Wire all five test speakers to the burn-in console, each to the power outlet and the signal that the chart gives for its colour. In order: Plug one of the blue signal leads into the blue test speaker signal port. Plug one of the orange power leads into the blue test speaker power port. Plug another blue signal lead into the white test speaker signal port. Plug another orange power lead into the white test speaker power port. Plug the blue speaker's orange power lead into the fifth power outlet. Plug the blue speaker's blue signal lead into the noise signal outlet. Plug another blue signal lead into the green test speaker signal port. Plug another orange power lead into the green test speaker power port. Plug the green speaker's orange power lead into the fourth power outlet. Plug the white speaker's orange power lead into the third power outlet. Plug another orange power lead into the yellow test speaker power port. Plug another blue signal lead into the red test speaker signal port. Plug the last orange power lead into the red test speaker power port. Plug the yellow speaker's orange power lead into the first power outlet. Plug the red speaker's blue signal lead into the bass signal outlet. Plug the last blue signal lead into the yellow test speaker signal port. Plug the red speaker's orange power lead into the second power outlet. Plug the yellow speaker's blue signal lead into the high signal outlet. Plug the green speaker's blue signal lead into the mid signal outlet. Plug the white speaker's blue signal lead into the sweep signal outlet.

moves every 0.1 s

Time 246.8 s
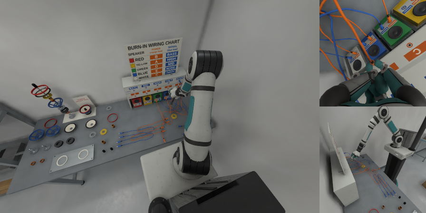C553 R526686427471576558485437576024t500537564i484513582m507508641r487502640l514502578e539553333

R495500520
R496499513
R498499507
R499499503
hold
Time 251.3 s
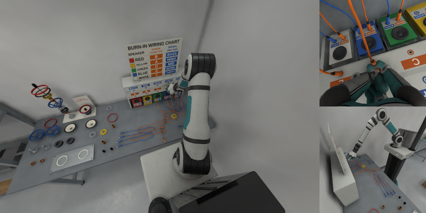C553 R522685439471575559448436556030t500536564i484513582m511513640r486508638l514502578e537558338

Rm504505502r495508504
Rm502503502r495504504
Rt500498525m500500503r498501504
Rr500499503
Rt500498525r501498502
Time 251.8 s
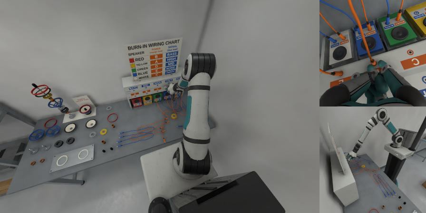C553 R522685439471575559448436556035t500536563i484513582m513516643r484511643l514502578e537558338

Rt500498526r501500503
Rr499502503
Rr498505503
Rr497507502
Rr496508500
R500499499500501501500r497508499
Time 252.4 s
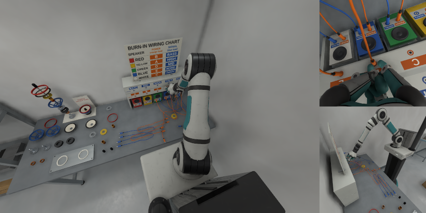C553 R522685438471575559448436557036t500538565i484513581m513516643r484512644l514502578e537558338

R500498499499503503500t500496525r496508499
R501498499499506506500t500496525
R501498499498508507500r496506502
R501499498498509508500r496503504
R501499498498509508500r499496502
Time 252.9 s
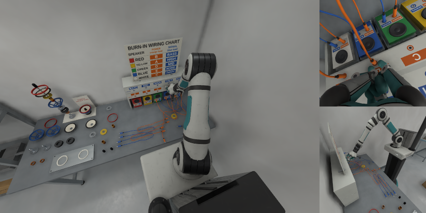C553 R522685438470574561462433563039t500536563i484513582m513516643r482517643l514502578e537558338

R501499498498510508500r502491500
R501499497498509508500m499499501r505495501
R500499496498509508500m498499502r506500501
R501499496498508507500r506503502
R502500493499506505500m498499502
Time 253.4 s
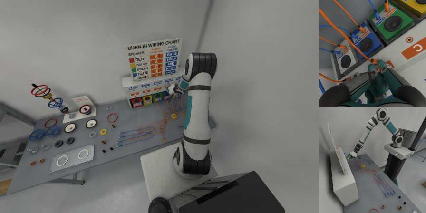C553 R522684437470572563482431570035t500538565i484513581m512515645r486514646l514502578e537557337

R504501489t500496526r503501501
R504502487
R504503488t500497526
R502503492
R501503498
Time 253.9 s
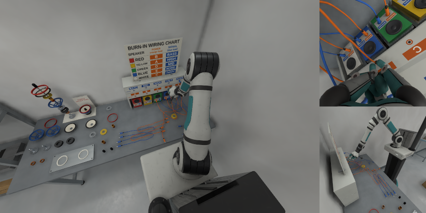C553 R524686432470571563486431571033t500536564i484513581m511515646r489515647l514502578e538556336

R499502502
R499501504
R499500503
hold
Rt500496526m500502501
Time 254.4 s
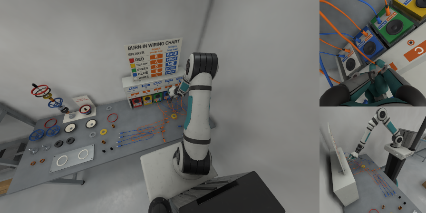C553 R524687433470572563486431571032t500537564i484513581m511514646r489514646l514502578e538557337

Rm500503502r501502500
Rm499504502
Rt500498527m492492497r508491496
Rm491492496
R500499500m491492496
Rm494499499r505498499
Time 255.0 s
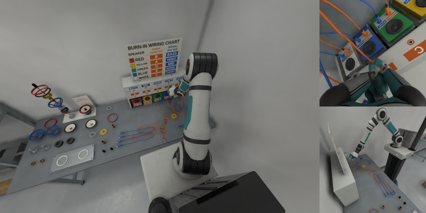C553 R523687434470571563485431571025t500537564i484513581m509508646r491508645l514502578e538557337

Rm494501499r505500499
hold
hold
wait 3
R500497501
R499496504
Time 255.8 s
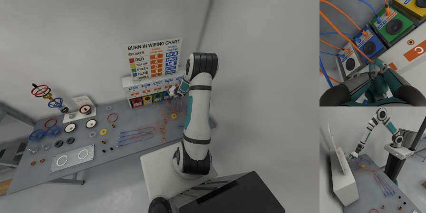C553 R524687434471572563485431571025t500537564i484513581m509509646r491509646l514502578e538557337

R498495506
R497494507
R497494509
R497494509m495507501r505506501
R498495509m496509503r504509503
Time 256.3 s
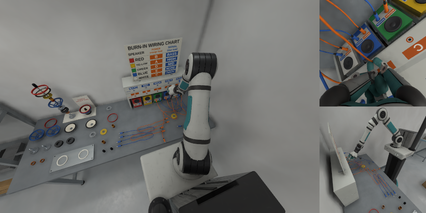C553 R523685436471572563485432572021t500537564i484513581m509502643r490502643l514502578e537557338

R498495509m497511504
R498496507m496511504r504510504
Rt500497526
R498498506
R498499506
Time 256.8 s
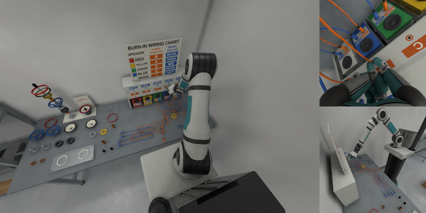C553 R522684438471572563485432572021t500536563i484513581m509502643r490502643l514502578e537557338

hold
hold
R498499504
R499500501
R500500499
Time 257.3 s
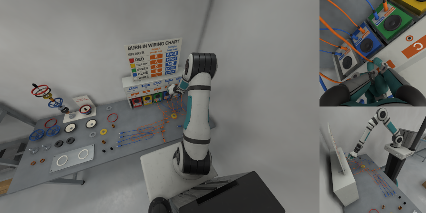C553 R522685437471572563485431571022t500536563i484513581m509504644r490504644l514502578e537557338

R501501497
R501500497
R501500497m496506501
Rm495504500r505503500
R500499499m495502499r505501499
Rt500496526m494501499
R500499499
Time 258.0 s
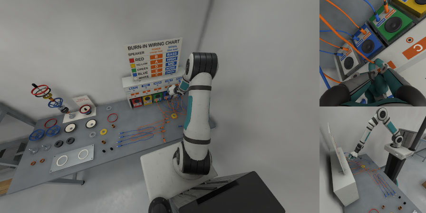C553 R523685435471572563485431571026t500536563i484513581m509509646r490509646l514502578e538557337

Rt500497526m505507500r495507500
hold
Rr495507500
Rm505507500r495507499
Rm505508500r496509500
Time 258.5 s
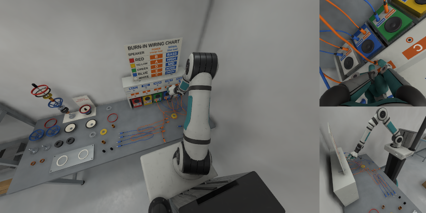C553 R523685435470572563485431571039t500537564i484513581m514517646r485517645l514502578e538557337

Rr497507501
Rm502505501r499505501
Rt500496526
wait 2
R501498498t500498527
R501496496
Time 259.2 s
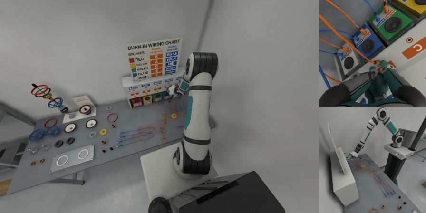C553 R523685435470572563485431571047t500537564i484513581m517523647r483523646l514502578e538557337

R502492492
R504488488
R505484481499502501500
R505483474498504501500
R503487468496509502500
